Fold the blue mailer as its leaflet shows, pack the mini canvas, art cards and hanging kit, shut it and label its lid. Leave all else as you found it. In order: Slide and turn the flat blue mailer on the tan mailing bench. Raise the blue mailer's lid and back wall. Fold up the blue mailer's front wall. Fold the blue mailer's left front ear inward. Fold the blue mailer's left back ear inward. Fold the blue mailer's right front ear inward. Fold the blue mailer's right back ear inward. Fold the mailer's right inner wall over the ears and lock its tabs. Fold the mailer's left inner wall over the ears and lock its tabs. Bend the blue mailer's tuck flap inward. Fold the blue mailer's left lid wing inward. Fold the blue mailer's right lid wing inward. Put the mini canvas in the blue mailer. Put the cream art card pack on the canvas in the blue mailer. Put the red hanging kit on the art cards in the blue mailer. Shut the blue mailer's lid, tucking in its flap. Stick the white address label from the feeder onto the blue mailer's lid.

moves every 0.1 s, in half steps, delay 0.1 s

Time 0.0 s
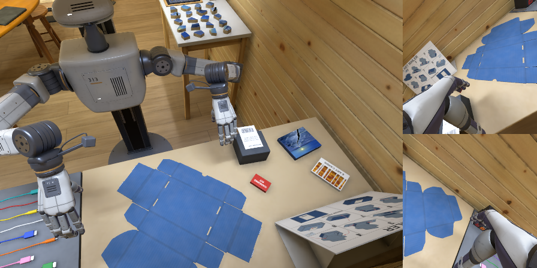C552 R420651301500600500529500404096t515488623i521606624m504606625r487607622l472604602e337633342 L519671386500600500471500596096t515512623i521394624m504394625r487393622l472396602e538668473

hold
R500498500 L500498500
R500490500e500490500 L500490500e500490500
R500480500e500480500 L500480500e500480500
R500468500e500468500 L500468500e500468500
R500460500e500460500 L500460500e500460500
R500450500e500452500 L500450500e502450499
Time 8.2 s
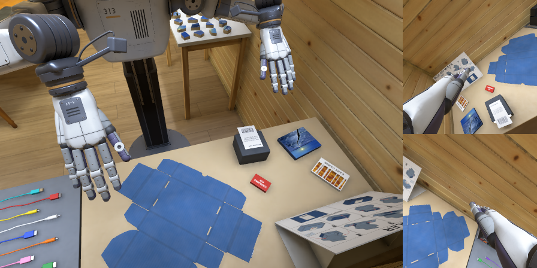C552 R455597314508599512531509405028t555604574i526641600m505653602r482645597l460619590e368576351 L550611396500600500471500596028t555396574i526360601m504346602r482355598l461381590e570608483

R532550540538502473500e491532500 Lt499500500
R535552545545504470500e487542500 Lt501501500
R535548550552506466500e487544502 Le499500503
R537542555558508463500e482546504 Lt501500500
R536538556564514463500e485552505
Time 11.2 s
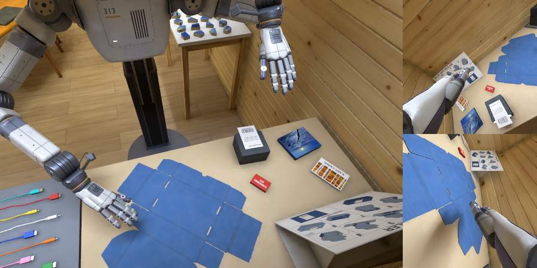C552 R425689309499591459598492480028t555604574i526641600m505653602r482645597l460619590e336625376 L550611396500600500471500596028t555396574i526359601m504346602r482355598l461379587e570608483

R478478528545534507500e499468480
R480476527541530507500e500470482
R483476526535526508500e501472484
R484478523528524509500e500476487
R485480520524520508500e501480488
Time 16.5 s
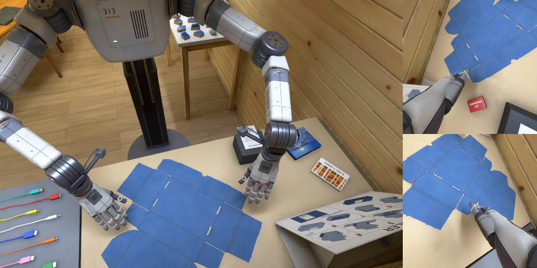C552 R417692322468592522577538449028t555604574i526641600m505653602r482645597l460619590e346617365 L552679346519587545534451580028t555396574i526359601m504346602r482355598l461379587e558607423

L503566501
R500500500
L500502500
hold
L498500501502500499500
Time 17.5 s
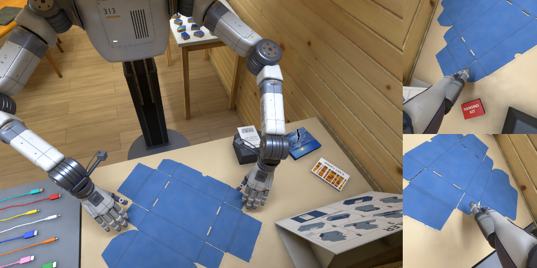C552 R418695321469593521577538449028t555604574i526641600m505653602r482645597l460619590e347619365 L552692346519587546534450580028t555396574i526359601m504346602r482355598l461379587e554613420

R504528498 L500528500
R512516497 L494516496
R521506497e518500491 L487506495
R525502497m500499501 L482502495
R525502497 L483502497m501500500
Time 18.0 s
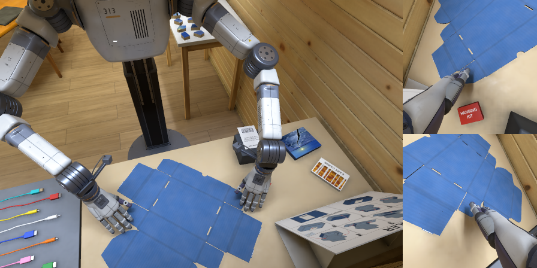C552 R421700321469593521577537449028t555604574i526641600m504653602r482645597l460619590e350621365 L551696346519587546534450580028t555396574i526359601m503346602r482355598l461379587e552615419

R513500498m500500501 L483502510
R499500503 L482502528m502500499
R488502508 L479500543
R485502510m500500499 L475500550
R483502510m501500500 L474500552m504500500
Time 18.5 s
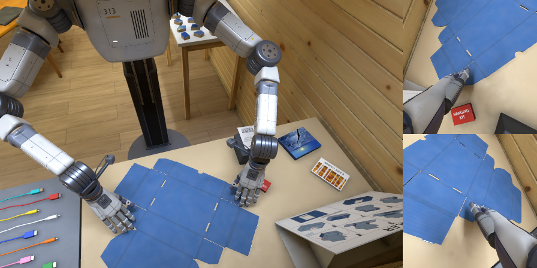C552 R422700322469593520577537448028t555604574i526641600m503654602r482645597l460619590e351621364 L546696351520587546534450580028t555396574i526359601m502347601r482355598l461379587e555616423

R483502510 L471502556m504501501
R484500512m502500501 L469500559e526492545
R484500512 L466500563501502502500m504501502e525488543
R485500514m503501499 L464500568m504500500
R485502514m503499501 L463502571m504500500
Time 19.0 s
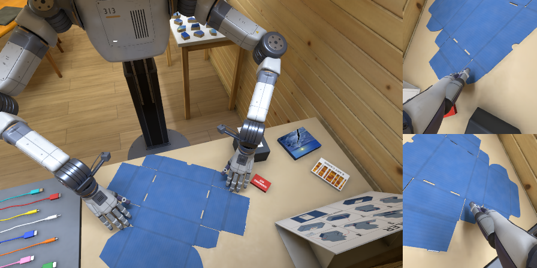C552 R418700324469593521577537448029t555604574i526641600m503655601r482645597l460619590e347621366 L539696366520587545534451580027t555396574i526359601m504347603r482355598l461379587e562614434

R487502515m503499501 L461502572
R490500516 L461502572
R491500518m503500500 L460500574m503500500
R493502519m503499500l500503497 L461500576
R498502519 L461500576
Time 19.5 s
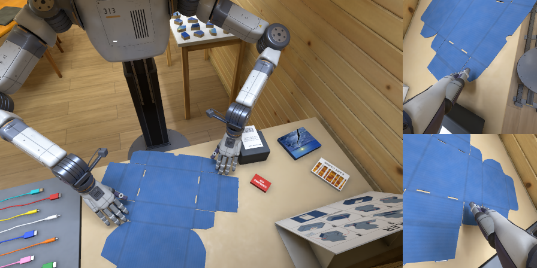C552 R415700328469593521577537448029t555604574i526641600m504655601r482645597l460620589e343620368 L529696384519587545534451580027t555396574i526359601m505348603r482355598l461379587e567612447

R499502521m503498502 L462502574m502499499
R501502521m503498502l499502497 L464502573e509490533
R503500521m503497503l499502497 L466500572m501499499
R506500522 L466500572m501499499
R507502523m504498502 L468500568
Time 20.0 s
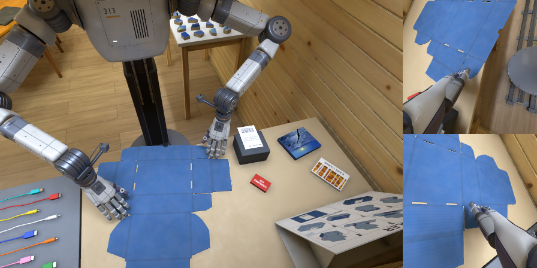C552 R415700333469593520577537448028t555604574i526641600m504653601r482645597l460622587e341620370 L520696403519587545534451580027t555396574i526359601m506347603r482355598l461378587e570610457

R509502523 L469502566
R510502522m503499501 L469502561
R510502522 L472500558m500499500
R510502522l500502498 L473500555
R511502519m502499502l500502497 L477500549
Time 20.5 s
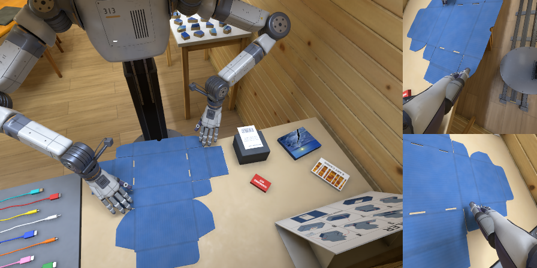C552 R417700338469593520577537448028t555604574i526641600m505654600r482645597l460622586e340621370 L512696418519587545534451580028t555396574i526359601m505346601r482355598l461378587e571610464

R511502519m502500502 L478502546
R510502515m502499503l500500499 L479502539m500501501
R509502514m502496504l500499501 L482500533
Rm502495506 L490500520
Rm502493507 Lm500499498
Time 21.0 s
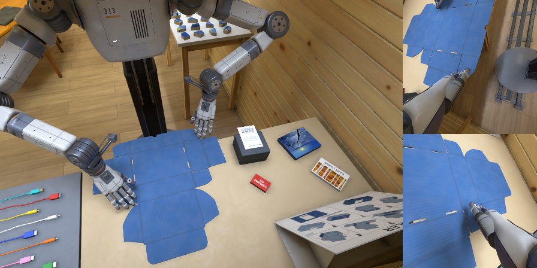C552 R420700342470593520577536448028t555604574i526641600m505653602r482645597l460623585e340622371 L507696429519587545535451580028t555396574i526359601m505347602r482355598l461378587e570610468

Rm502498502 Lm500500499
Rm502499500
Rm502500499
R496488502m502500499 L499486498
R496462502m502500498 L500462500
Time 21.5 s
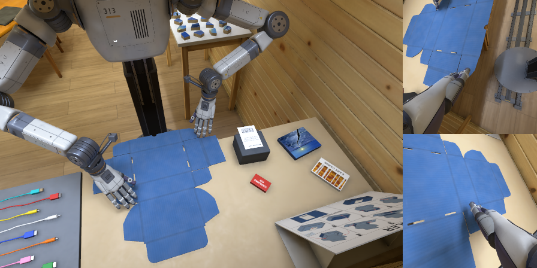C552 R420699342470593520578536448027t555604574i526641600m505652604r482645597l460623585e340622371 L507696429519587546535450580028t555396574i526359600m505347601r482355598l461378587e570610469

R482456491499496498500m501500497 L487462500492500502500
R456480477493488486500m499503495e449466518 L460492499479500508500
R432508468491480477500m498502497e432470535 L438522501471502514500
R423520464489478472500m498502498e434476543 L427532500466502516500e488536503
R426524462489478472500 L425534496466502516500
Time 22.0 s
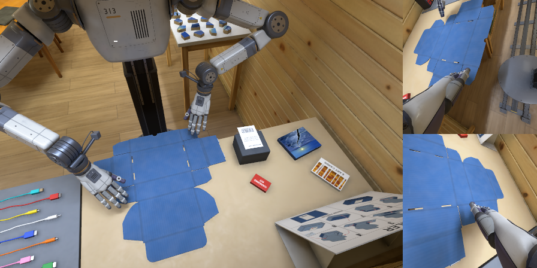C552 R411695338478596514585526455028t555604574i526641600m505653602r482645597l460623585e332616374 L499694428514593533538464586028t555396574i526359600m505347601r482355598l461378587e570611471

R428524457487478473500 L426536493464502517500
R435524456487478473500m500501500 L428536492464502517500
R444524456487478473500 L427536491465502515500
R462530449487478473500i500500499 L423536488465502515500
R492538437486476476500 L424536485463502515500
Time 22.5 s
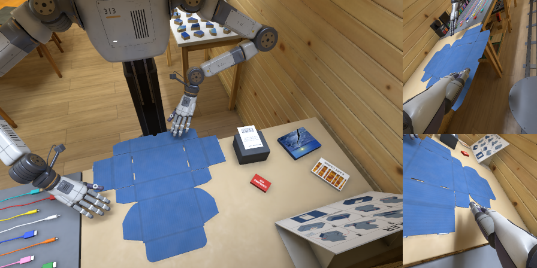C552 R395701327500600501596501471029t555604574i526641600m504654602r482645597l460623585e322614382 L480703425501600503542497591028t555396574i526359600m505347601r482355598l461378587e564624473

R521546428484476476500i500500499 L438538485469502515500
R539550424484474476500i501504495 L457540489478502510500
R538540440487480482500 L479542492487500506500e476530505
R522520467493490490500 L492540497493500503500e485518501
L499538498495500503500
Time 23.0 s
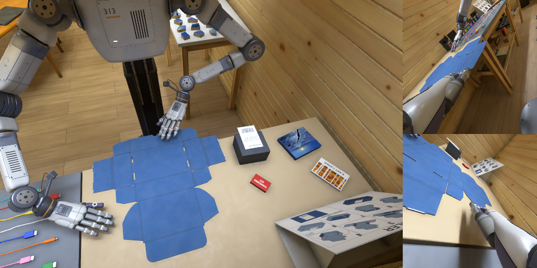C552 R402711310519598492597480490028t555604574i526640601m504654602r482645597l460623585e338631379 L467713422492598483542518589028t555396574i526359600m505347601r482355598l461378587e555637477

L501538502
R520502504497500499500 L501532502498500501500i501497496m500500501r500499499
R556506506496498497500 L500520500m500500501r500501501
R587508510496496497500e532512489 Li501497497m499502502
R596508510494494496500e540514486
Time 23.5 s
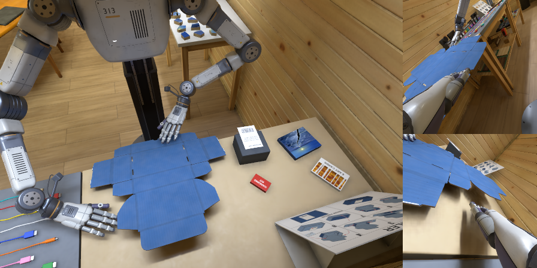C552 R409712311522597491597478492028t555604574i526640601m504654602r482645597l460623585e341633378 L467720422490598481542522588029t555396574i527359600m505345601r482354596l461378587e552640478

R596508510494494496500e544516486 Li500499499m499502502r500501500
R596510512494494496500e548520488 Li500500499m499502503r500501501
R598508511496496495500e552520488
R597508509496496495500e557518490 Lr500502502
R579506507496496495500e548514493 L502480495i500501500
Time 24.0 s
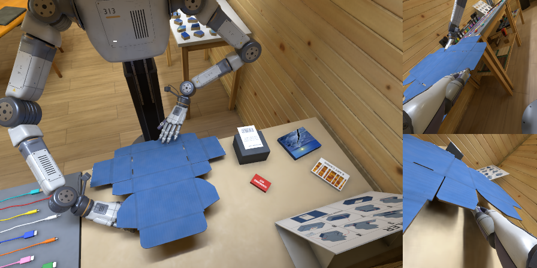C552 R433714313525596487597474497028t555604574i526640601m504654602r482645597l460623585e352637375 L467720422491598481542522588028t555396574i527359600m504346602r482354596l461378587e552640478

R540502505 L504440489i500501500
L503426465500498500500i500497496m500501500
L504448434496496502500m501499499r500499500
L504480407495494503500m501498498r500499499e498508450
R499502498 L506498397495492503500m500499499l499498497e491514440
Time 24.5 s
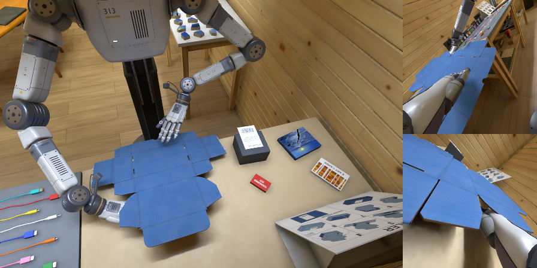C552 R441715314527595486596473499028t555604574i526640601m504654602r482645597l460623585e359639374 L468709413490597479540523589027t555396574i526360601m504347603r482355598l461378587e555637475

L507508399496492502500
L508520414496494502500
L503530441496496502500
L501538475
L501538493r500501501
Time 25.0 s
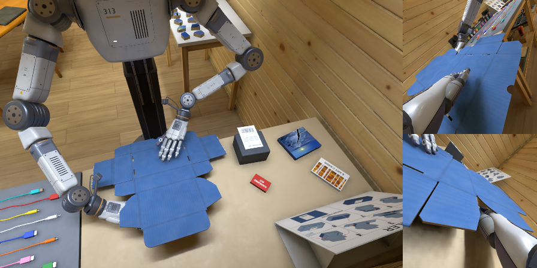C552 R441715314527595486596473499028t555604574i526640601m504654602r482645597l460623585e359639374 L469713392490597476535526590028t555396574i526360601m505346601r483355597l460378587e552641463

L503538501i500497496
L501534502i500498497r500501502
L501526502i501499498m500504504r500501502
R501498497 Li501500499m500504505l500499498
L502516504i501503503r500504505
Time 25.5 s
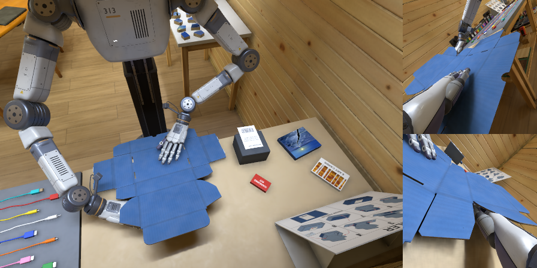C552 R441715314527595486596473499028t555604574i526640601m504654602r482645597l460623585e359639374 L469717392489595472535530589031t555396574i526356596m504343597r482352594l460378586e549645465

Li501501499l500499498
R504496498502498499500 Li501503502m500505507r500505506
R514480491505486493500 Li501503502m500506508l500499497
R525458488512476488500 Li501501498m500508509r500505506l500499497
R520434499521474488500 Li502500497l500498496
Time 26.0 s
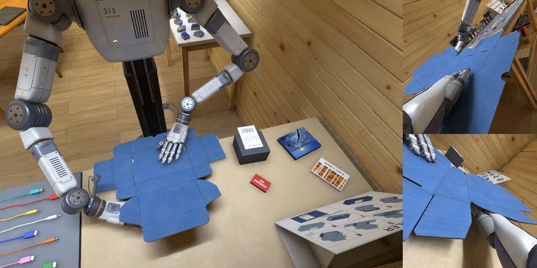C552 R442713313531595490595470504028t555604574i526640601m504654602r482645597l460623585e361639373 L469717392489595471535531589031t555396574i526356597m504344599r482353595l460378587e549645466

R505420520527476496500 Lr501505506l500499498
R484416545531482505500 Li502497495m501508508
R472420567531488514500e434452487 Li500499499m500508508l500500501
R465436585531494518500e420452496 Li499499501m499508509
R465452594530498521500t502500499 Li499500501m499507508
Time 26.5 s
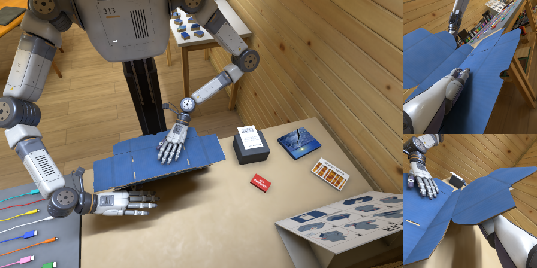C552 R441694324529594516595469511028t553604575i526640601m504654602r482645597l460623585e357631368 L469718392489595472535530589031t555396574i528354592m505345600r483354597l460376584e549645465

R464472601531502523500 Li499501503m499508509
R468484600531506523500t504500499 Li499502504m499509510r499505505
R469500601530510526500t505499499
R470512599526510527500e458478514 Li500502502m499510510r499505505
R471526593517508527500t504498500 Li500502502m499510510r499505505
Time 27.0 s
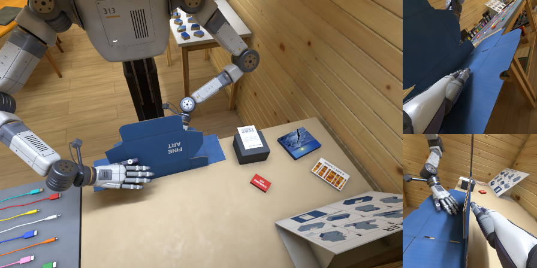C552 R432689350511591539599488501027t554605574i526640601m504654602r482645597l460623585e341623371 L469718392489595472535530589030t555396574i527355596m505345600r483355597l460377585e549645465

R477536582508506525500t503499500
R483544561492502521500t503498501 Li500501501m499509510
R488544535478494515500t502499501
R492544515470488508500t499500501i500502497 Lm498510510
R494540505473486504500t497501500
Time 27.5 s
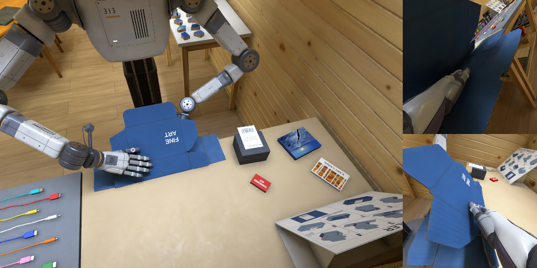C552 R426697365496593535600505499031t559603574i527644597m504654602r482645597l460623585e335621374 L469718392489595472535530589030t555396574i527356596m505346601r482356598l460377585e549645465

R495532504482488504500i499497503m500497503
R497520504495494507500i499496504m500497503
R504502498510502511500i499496504m500498502 Li501501501
R508486489523508511500i500495505m501499501 Lr501504505
R515470475530508508500i500494505 Lm499510510
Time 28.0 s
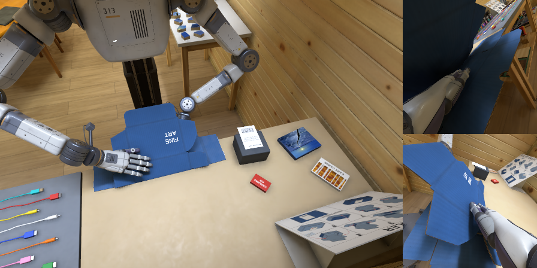C552 R426699365498595530600502500030t555604574i527645595m504654602r482645597l460623585e333621375 L469718392489595472535530589029t555396574i527356596m504346601r482356598l460377585e549645465

R520462459535510503500i499494504 Lr501504504
R525464446536512501500i499499498e542500471 Lm499510511r500504504
R525472441534516502500i499500498
R523484438532518502500i500502499
R521494437532520502500i500501501 Lr500503504
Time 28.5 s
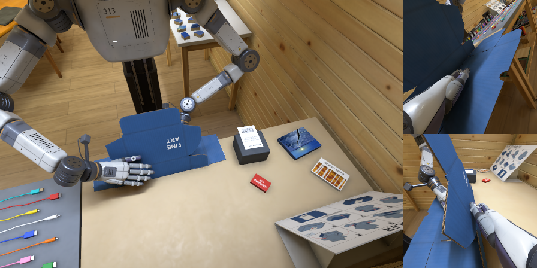C552 R431691355502583556599505490028t555604574i526641597m505653602r482645597l460623585e341622370 L469718392489595472535530589030t555396574i527356596m505346602r482356598l460377585e549645465

R503498437532522502500
R483496437531522505500i500501500 Li500501502
R456492441529522510500i500501499 Lm499511510r500503503
R436490444528520513500
R418486453524518513500e487480495 Li499503503
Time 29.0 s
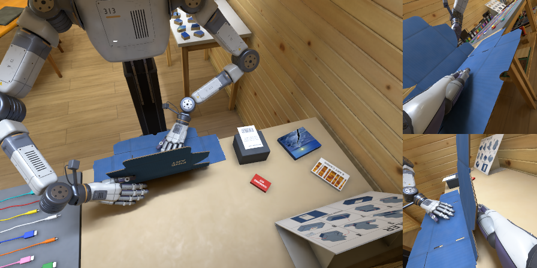C552 R428688341510566575596514474029t555604574i526643597m505653602r482645597l460623585e351624366 L469718392489595472535530589030t555396574i527356597m505346602r482355598l460377585e549645465

R408484466518512509500e473476500 Li499504504
R401480474513510509500 Li499503502r500503503
R404478484511508508500 Li500500499m499511511
R410472507509506509500 Li500501500
R418466537505500511500 Li500501501
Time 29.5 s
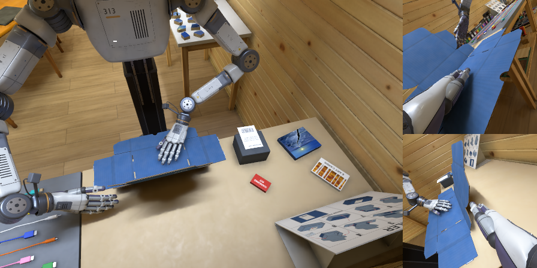C552 R405683334514556582591526467029t555604574i526643597m505653602r482645597l460623585e344619367 L469717392489595472535530589029t555396574i527357597m504347601r482356598l460377585e549645465

R430462562503496510500 Li500502502m499511511r500503502
R443462571500496509500
R468476549 Lr500503503
R489490519501498502500 Lr500501502
hold
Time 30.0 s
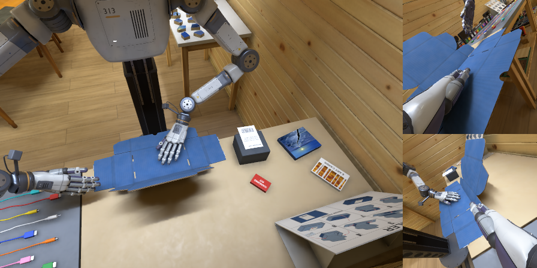C552 R390675348509556582589532469029t555604574i526643597m505653602r482645597l460623585e325611377 L469717392489595472535530589029t555396574i527357597m504346601r482356597l460377585e549645465

R503502496 Lr501502503
Re501492497 Lm499511512
hold
Li500501502
hold
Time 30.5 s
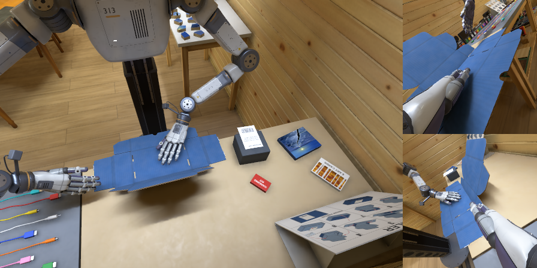C552 R391675348508555583590532470029t555604574i526643597m505653602r482645597l460623585e325610377 L469718392489595472535530589029t555396574i527357597m504346602r483355598l460377585e549645465

Li500502503m499512512
Li500501501
R501500497
R500502496 Lm499512511r500502502
hold
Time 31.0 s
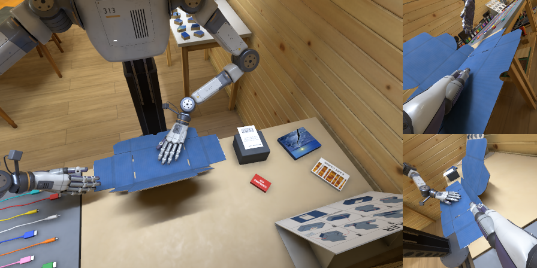C552 R391675347508555583590532470029t555604574i526643597m505653602r482645597l460623585e325610376 L469717392489595472535530589029t555396574i527357597m504346602r483355598l460377585e549645465

hold
R502500499 Lm499511511
Li500501502
R509500520496498502500
R525500557493492503500
R540502589489488505500 Li499500500
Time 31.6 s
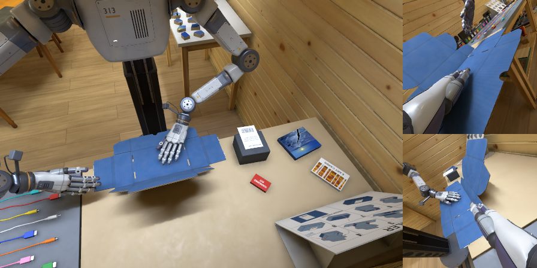C552 R391675348508556582590532470029t555604574i526643597m505653602r482645597l460623585e325610377 L469718392489595472535530589030t555396574i527356597m504346601r482355597l460377585e549645465

R552504599487486506500 Lm499512512
R561508586496494506500 Lr500502502
R574514562514506507500
R585520544528516509500e538530473 L504494503i501500500
R592526536534520510500 L504458503m499513512
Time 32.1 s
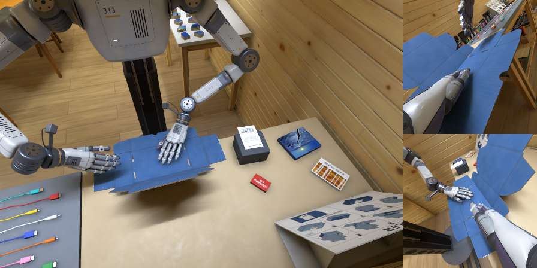C552 R404676369500559581590536474029t555604574i526643597m505653602r482645597l460623585e322610380 L469718392489595472535530589030t555396574i526356596m504346601r482355597l460377585e549645465

R596526529534522510500 L494446525505500497500i500501501r500500501e522476496
R594526530534522510500 L474464566500500500500m499504503r500499499e507492528
R577532527528518509500 L458488598495500503500m501493494r500499499e490510558
R547540520516510506500 L452498609493500503500i500500499m501491492r500499499e481516571
R519546513505504502500 L453500607490500503500m501492492r500499499e478514570
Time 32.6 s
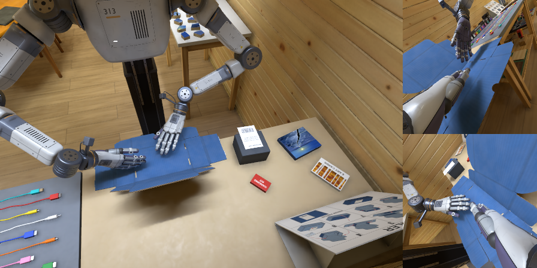C552 R427682378510534594581552472029t555604574i526643597m505653602r482645597l460623585e336620373 L465710402489596473535529589024t555396574i526357598m503356611r482356599l460377585e551643469

R503544512503502501500 L453500607490500503500m500495495e476512567
R496532511 L450504604491502504500m500497497r500500499
Rl497501498 L450512599489502505500r500500499
R498518510r496501499l492501498 L452530585489500505500
Rr495501499l490500499 L460552559489500505500
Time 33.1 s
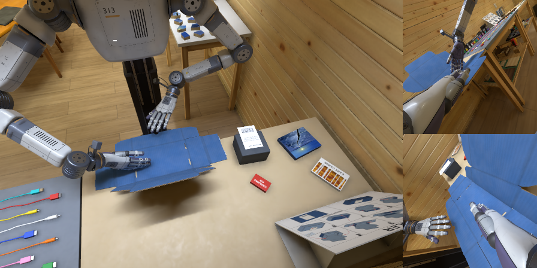C552 R430689379514534593580551469029t555604574i526643597m505653602r488644598l468622586e338624374 L453710429486592465534538586029t555396574i527357596m504347602r482355597l460377585e544646486

Rr494502499l488501498 L468572531491500504500e454534502
Rr493502498 L477584509491500504500e455536484
Rr493502498l487501498 L488574484493500503500
Rr492502497l486501498 L497550461
Rr491502497l486499499 L502522444
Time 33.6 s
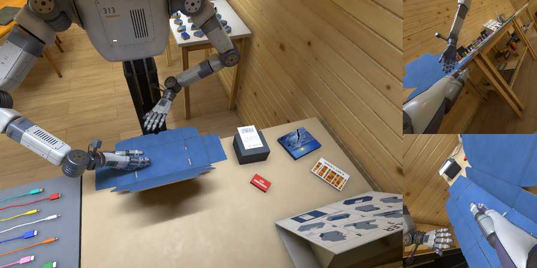C552 R430689380514535593581550469029t555604574i526643597m505653602r487644599l467622586e337624374 L445727436483588456532547582029t555396574i527357596m504347602r482355597l460377585e533654487

Rr491502497l485500498 L505506436
Rr490502497l485500497 L504498447
Rr490502496l485500497 L504496471500500500500
Rr490502496l486501496
Rr490503496l485501496
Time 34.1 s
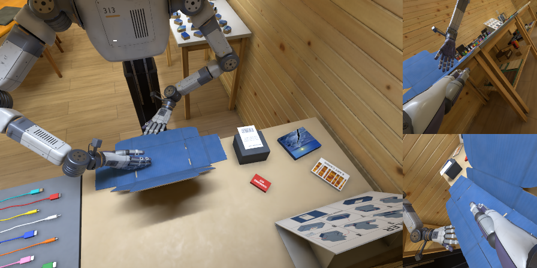C552 R430688380514536592581549469029t555604574i526643597m505653602r484644598l464622586e337624374 L445729424483588456532547582029t555396574i527357596m504347602r482355597l460377585e532656482

Rr490503496l485501496
Rl484501496 L501502497
Rr490503495l484500497
Rr490502496l483500496 L505486497
Rl483500495 L513456498
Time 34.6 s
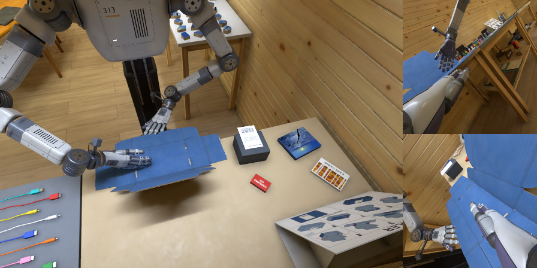C552 R430688380514536592581549469029t555604574i526643597m505653602r482645598l463623586e337624374 L445729424483588456533547582029t555396574i527357596m504347602r482355597l460377585e532656482

Rl483501494 L514434493500502500500
Rl483500494 L511424481r500499500e538476502
Rr492502496l483501494 L512426465e531480492
Rl482501492 L514434451r500497497e528484484
Rl482500494 L518442440505498497500m500498498r500497496e524486475
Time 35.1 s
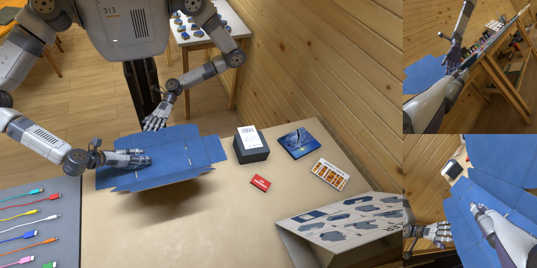C552 R430688380514536592582549469029t555604574i526643597m505653602r481645597l462623585e337624374 L448715422482589457533546582028t555396574i527357596m504348604r483359602l460378586e539651483

Rr493501498 L521450437518498491500m500497497e523488460
Rr493502497 L523456440528500489500m500497496e522490445
Rr494502497 L522466448533500486500r497493493
Rr494501498l482499495 L519474456537500485500m500501500r496493492
Rr495501499 L516482459539500484500m500501501r495493492
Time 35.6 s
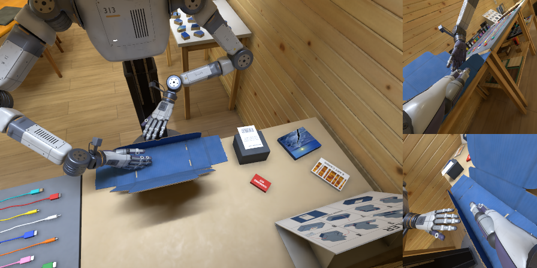C552 R431688380514536592582548469029t555604574i526643597m505653602r481646596l461623584e337624374 L453703411489595472536530588029t555396574i527357596m505346601r486359602l460377585e545648473

L513490463536500487500r494493491
Rl482499496 L513498467532500487500r494494492
Rr495502497l481499496 L510504471526498490500m500501501
Rr496502497 L509510473523498491500m499501501r497498496
Rr496501498 L508514476517498494500r499500500
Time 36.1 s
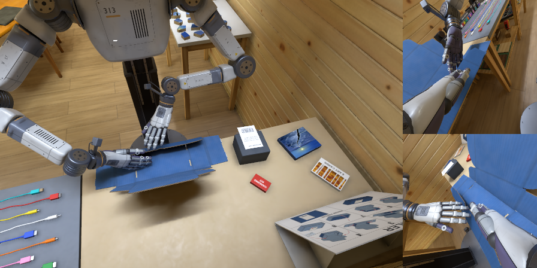C552 R431688380514536592582548469029t555604574i526643597m505653602r481646597l461623584e337624374 L456700405499600498538502592029t555396574i527357596m505347601r480351592l460377585e545648456

Rl481499495 Lr502503505
Rr497501498 L508496494513500500500m496502502r503504506
Rr498501499 L511462515523502507500m495502503r503503504e526472485
Rr498500500 L523432529529506515500m494502503e549448487
Rr498499500l480499495 L540418532532510520500m495502503r501504504
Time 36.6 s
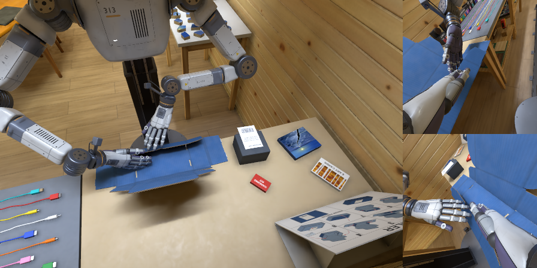C552 R431688380513536592582548469029t555604574i526643597m505653602r481646596l461623585e337624374 L457696405498600507540495591029t555396574i527357596m507347602r482352594l460377585e547646453

L553426528531508523500m496500500r500502502
Rr499499500 L559444521533502522500m499499499
L561462517535498521500m502498498
Rl480497496 L564470518536496520500
Rr499499501 L567474519535496521500
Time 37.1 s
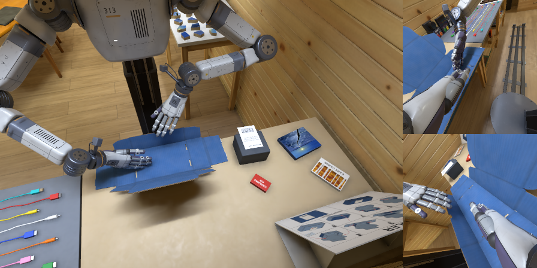C552 R431688380514536592582548469029t555604574i526643597m505653602r481646596l461623586e337624374 L468680414482593531547480586029t555396574i527357596m503347603r483356597l460377585e563626457

Rr500499501l480500492 L569474518535494521500
Rr500499501 L569474518535494521500
L563476521535494521500
Rl479501491 L558480532535492519500
Rr500500501 L552484548536488514500
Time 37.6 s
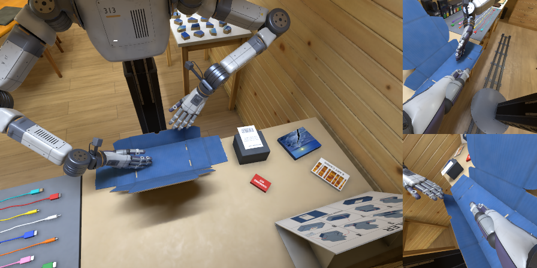C552 R431688380513536592582548469029t555604574i526643597m505653602r481645597l462622586e337624374 L484672421465576554549465580029t555396574i527357596m504346602r483356597l460377585e571608469

Rr501500501l479501491 L549488561536486510500
Rr501500500l479497495 L546490564537486507500
Rr501500500l479498494 L546492564537486507500
Rl479500491 L545494563537486507500
L537494549529488506500
